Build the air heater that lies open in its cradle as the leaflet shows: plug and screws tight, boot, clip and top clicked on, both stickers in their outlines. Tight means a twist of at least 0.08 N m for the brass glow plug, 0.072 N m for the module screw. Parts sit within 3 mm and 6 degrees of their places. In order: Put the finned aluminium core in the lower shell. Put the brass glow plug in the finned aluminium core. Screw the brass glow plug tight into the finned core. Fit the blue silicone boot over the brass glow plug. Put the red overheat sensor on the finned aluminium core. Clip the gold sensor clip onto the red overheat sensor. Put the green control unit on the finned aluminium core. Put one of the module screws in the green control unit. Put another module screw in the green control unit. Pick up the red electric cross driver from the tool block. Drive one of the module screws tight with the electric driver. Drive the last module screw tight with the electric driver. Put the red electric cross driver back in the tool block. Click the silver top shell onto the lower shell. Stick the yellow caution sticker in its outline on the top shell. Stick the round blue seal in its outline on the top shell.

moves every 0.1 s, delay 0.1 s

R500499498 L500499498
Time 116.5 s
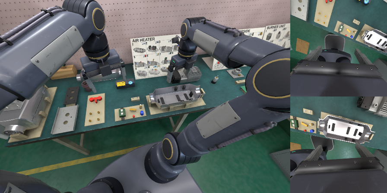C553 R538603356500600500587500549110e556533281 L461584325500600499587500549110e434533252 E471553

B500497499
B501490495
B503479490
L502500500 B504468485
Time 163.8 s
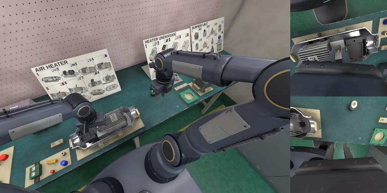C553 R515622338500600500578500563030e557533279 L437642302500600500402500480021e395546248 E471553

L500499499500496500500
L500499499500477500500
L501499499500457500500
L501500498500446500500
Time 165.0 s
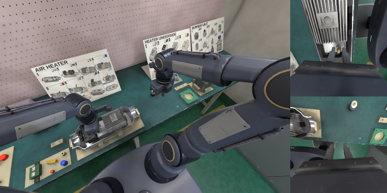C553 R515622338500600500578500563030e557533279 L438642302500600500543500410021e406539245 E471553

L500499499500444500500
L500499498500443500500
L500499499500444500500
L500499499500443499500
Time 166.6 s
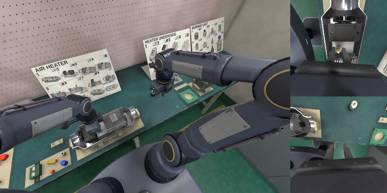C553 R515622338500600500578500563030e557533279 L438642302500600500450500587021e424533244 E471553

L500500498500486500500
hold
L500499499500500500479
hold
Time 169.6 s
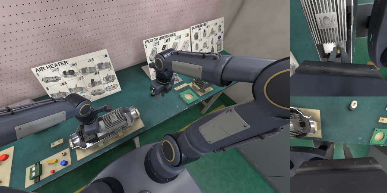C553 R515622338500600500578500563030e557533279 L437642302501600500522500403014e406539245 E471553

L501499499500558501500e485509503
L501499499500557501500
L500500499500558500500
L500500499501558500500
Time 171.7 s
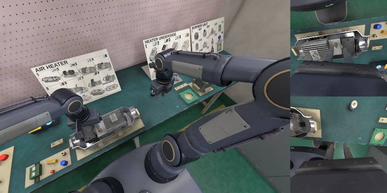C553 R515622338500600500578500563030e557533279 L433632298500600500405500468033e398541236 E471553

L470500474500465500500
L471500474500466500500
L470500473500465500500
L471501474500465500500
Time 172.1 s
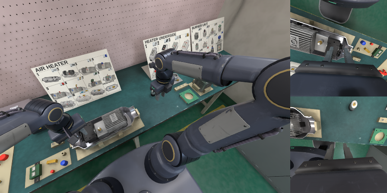C553 R515622338500600500578500563030e557533279 L422632288500600501431500428033e406536220 E471553

L471502474500465500500
L473504476500466500500
L474507476499466500500
L476512478499465500500
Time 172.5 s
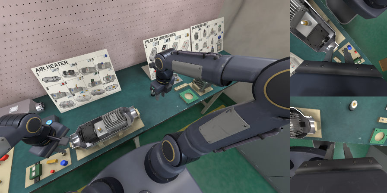C553 R515622338500600500578500563030e557533279 L410633278500600501474501403033e416534211 E471553

L478517480500465500500
L481523483500466500500
L483528485500466500500
L486531488500467500500
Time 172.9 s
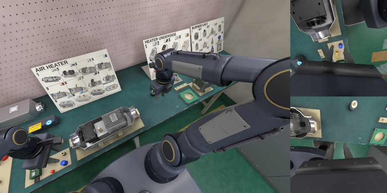C553 R515622338500600500578500563030e557533279 L401640270501600501523500403033e418533210 E471553

L491531491500469500500
L496524495500477500500
L498512497500488501500
L500502499500497501500
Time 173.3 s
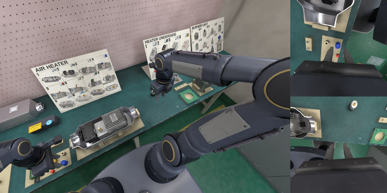C553 R516622338500600500578500563030e557533279 L397652266501600501561500421033e409536214 E471553

hold
hold
hold
L499509500
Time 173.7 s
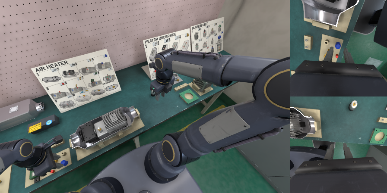C553 R515622338500600500578500563030e557533279 L397652266500600501563500423033e409536215 E471553

L498519500499500500500
L499523500
L499520500
L500517500e481509509
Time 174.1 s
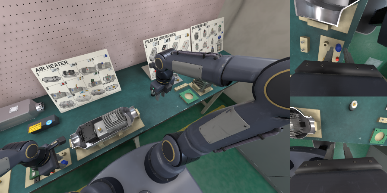C553 R516622338500600500578500563030e558533279 L396660266500600500563499423033e402538219 E471553

L500514500
L500510499
L500505499
hold
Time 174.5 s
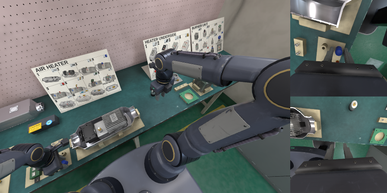C553 R516622338500600500578500563030e557533279 L396665266500600500563499423033e396542222 E471553

hold
L501500499500500500467
hold
hold
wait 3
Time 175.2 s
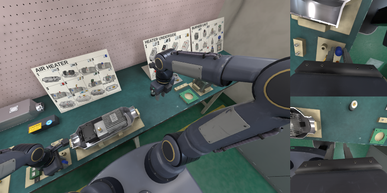C553 R515622338500600500578500563030e557533279 L396665266500600500563499423022e396542222 E471553

hold
hold
L501485500500499500500
L503471502500498500500
L510458507500496501500
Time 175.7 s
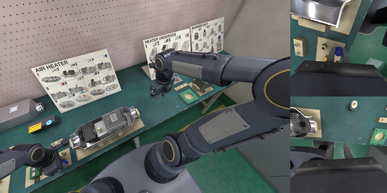C553 R516622338500600500578500563030e558533279 L396664266500600499564499423021e397541221 E471553

L517454513500493500500
L523453519500491500500
L527456522500489499500
L533464527500488499500
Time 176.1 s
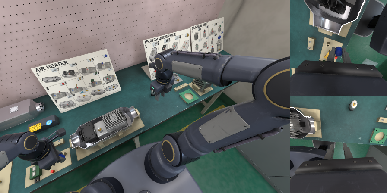C553 R515622338500600500578500563030e557533279 L401646271499600500570500429021e411535214 E471553

L537474530500488499500
L541484534500489499500
L542492535500489500500
L543497536500489500500
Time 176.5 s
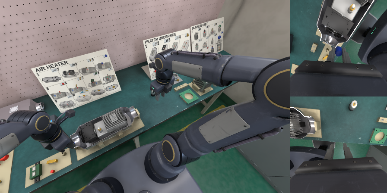C553 R515622338500600500578500563030e557533279 L416634284500600499581500441021e409535217 E471553

L543500535501490500500
L538500531501491499500
L532500525501492499500
L518500514e497506522
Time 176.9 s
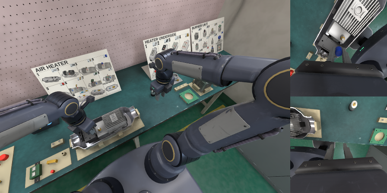C553 R515622338500600500578500563030e557533279 L433634298499600499588500453021e402539236 E471553

L507500504
hold
hold
L500506499
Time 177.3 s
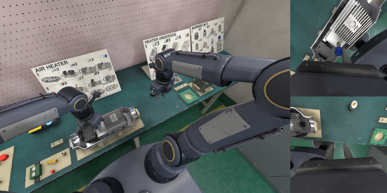C553 R515622338500600500578500563030e557533279 L438634302500600500590500457021e401540242 E471553

L500512499
L500514498
L500511498
L500509499
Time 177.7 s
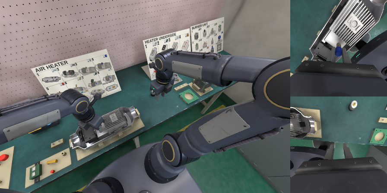C553 R515622338500600500578500563030e557533279 L437638302500600500590500457021e401541244 E471553

L500508499
hold
hold
hold
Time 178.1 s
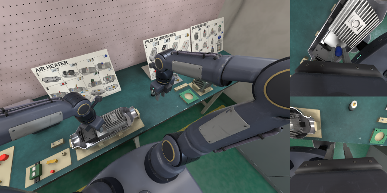C553 R515622338500600500578500563030e557533279 L437641302500600500590500457021e400542245 E471553

L500504499
L500508499
L500507499
L500503498
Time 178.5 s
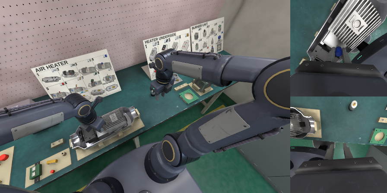C553 R515622338500600500578500563030e557533279 L437643302500600500590500457021e400543247 E471553

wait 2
L499501499
L500499499
hold
L500498499
hold
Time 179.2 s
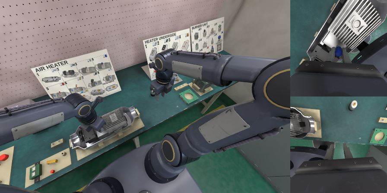C553 R515622338500600500578500563030e557533279 L438643302500600500590500456021e400543247 E471553

hold
L500499499500499500515
L500499499500499500507
hold
L500497499
L500487499
L499477498500500500495
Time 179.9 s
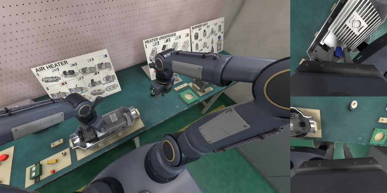C553 R515622338500600500578500563030e557533279 L437642302500600500590500457028e400543247 E471553

L493473492500497501500
L484476485500493501500
L473486476500488500500
L463494468500484500500
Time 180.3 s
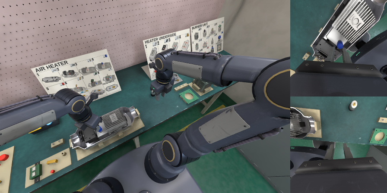C553 R515622338500600500578500563030e557533279 L435633299500600500592500461023e402539237 E471553

L459499464500482500500
L458500463500481500500
L459500463500481500500
L458500463500482500500
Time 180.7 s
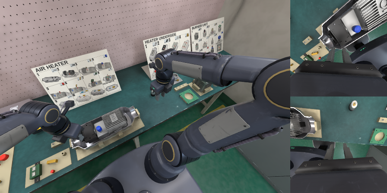C553 R515622338500600500578500563030e557533279 L419632286500600500599500485023e410535218 E471553

L458500463500481500500
L460503464499481501500
L460510464499480501500
L463518467500480501500
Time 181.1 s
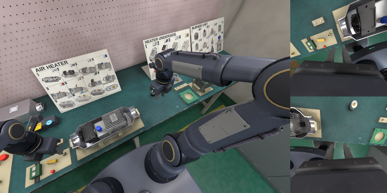C553 R515622338500600500578500563030e557533279 L402632271500600500599500512023e421533207 E471553

L467530471500480500500
L474538477500481500500
L483539485499484501500
L491532492499488501500
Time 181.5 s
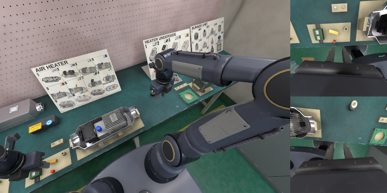C553 R515622338500600500578500563030e557533279 L388644259501600500592499539023e419533209 E471553

L497520496500493501500
L499506499
hold
hold
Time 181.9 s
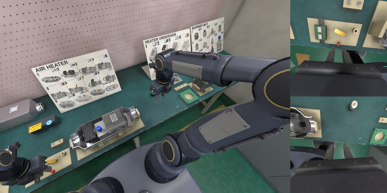C553 R516622338500600500578500563030e557533279 L386652257500600500587500549023e412535213 E471553

hold
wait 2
L500500500
hold
hold
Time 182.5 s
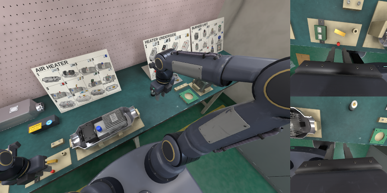C553 R515622338500600500578500563030e557533279 L386652257500600500587500549023e412535213 E471553

hold
L500509501
L499518501500500499500
L499521501
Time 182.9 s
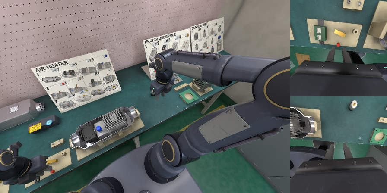C553 R515622338500600500578500563030e557533279 L385655258500600500587500549023e411535214 E471553

L499518500
L500516500
L501514499
L501509499
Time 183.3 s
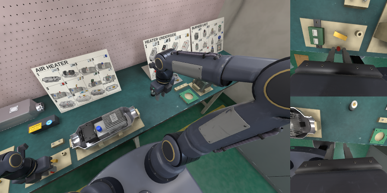C553 R515622338500600500578500563030e557533279 L385663258501600500587499549023e403538218 E471553

L501504499
L500501500
hold
hold
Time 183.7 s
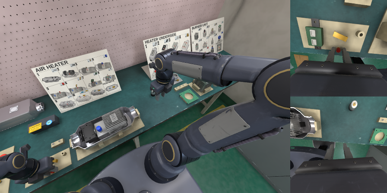C553 R515622338500600500578500563030e557533279 L385665258501600500587500549023e400539220 E471553

L500499499500500500477
hold
hold
hold
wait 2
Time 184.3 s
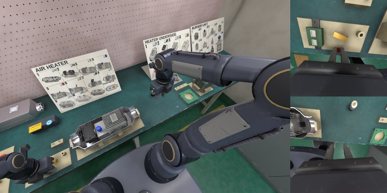C553 R515622338500600500578500563030e557533279 L385664258501600500587500549012e400539220 E471553

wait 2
L502486500
L504471502500502500500
L510457507500507500500
L517453513500511500500
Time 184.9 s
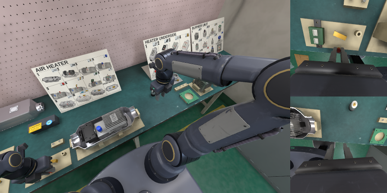C553 R516622338500600500578500563030e558533279 L386659258500600500587500548012e406537217 E471553

L523451519500514500500
L526454522500515500500
L531460526500516499500
L536469529500517499500
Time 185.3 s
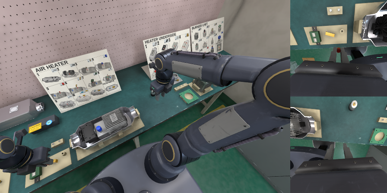C553 R515622338500600500578500563030e557533279 L394640265500600500595500532012e419533209 E471553

L540480533500517499500
L543488536500517500500
L544495537500516499500
L544498537501515499500e469507534
